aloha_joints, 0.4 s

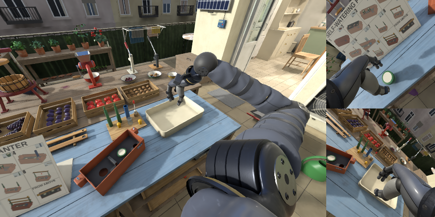R joints 134 106 -110 130 76 -82 31, 389 -429 338, 0 0 -100, 99 -10 0, 30, tips 15 24 125, 23 69 125, 6 69 125, -10 40 66, -22 39 59. L joints 51 75 -74 91 89 -32 -15, 523 418 87, 0 0 -100, -91 42 0, 66, tips 15 -6 125, 24 -87 125, 7 -87 125, -10 -40 66, -21 -39 60. Torso joints 760. Base. Head -46 40. Camera 109 -60 680, 53 -55 -65, -72 -69 0
[0.887, 1.311, -1.290, 1.590, 1.559, -0.555, -0.265, 0.69, 0.015, -0.006, 0.125, 0.024, -0.087, 0.125, 0.007, -0.087, 0.125, -0.010, -0.040, 0.066, -0.021, -0.039, 0.060, 2.332, 1.844, -1.928, 2.272, 1.329, -1.434, 0.538, 0.31, 0.015, 0.024, 0.125, 0.023, 0.069, 0.125, 0.006, 0.069, 0.125, -0.010, 0.040, 0.066, -0.022, 0.039, 0.059, 0.760, 0.000, 0.000, 0.000, -0.803, 0.706]

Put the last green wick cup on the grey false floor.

[0.874, 1.298, -1.293, 1.572, 1.558, -0.539, -0.276, 0.69, 0.015, -0.006, 0.125, 0.024, -0.087, 0.125, 0.006, -0.087, 0.125, -0.010, -0.040, 0.066, -0.021, -0.039, 0.060, 2.332, 1.844, -1.928, 2.272, 1.329, -1.434, 0.538, 0.32, 0.015, 0.024, 0.125, 0.023, 0.069, 0.125, 0.006, 0.069, 0.125, -0.010, 0.040, 0.066, -0.021, 0.039, 0.058, 0.760, 0.000, 0.000, 0.000, -0.802, 0.706]
